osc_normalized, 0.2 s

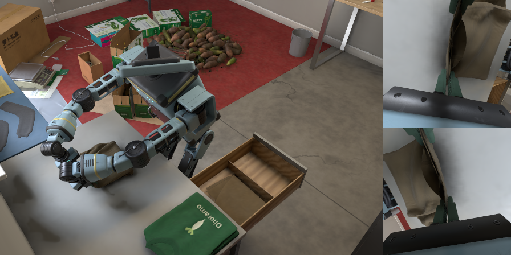R 554 -58 221, -46 10 -88, 88 -5 -46, 5. L 554 75 222, -48 -10 -87, -88 8 47, 7. Base. Camera 896 1161 1558, -49 -55 -68, -76 65 2

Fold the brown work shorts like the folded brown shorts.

[0.022, 0.001, -0.044, 0.000, 0.000, 0.000, 1.00, 0.022, 0.000, -0.044, 0.000, 0.000, 0.000, 0.90, 0.000, 0.000, 0.000]
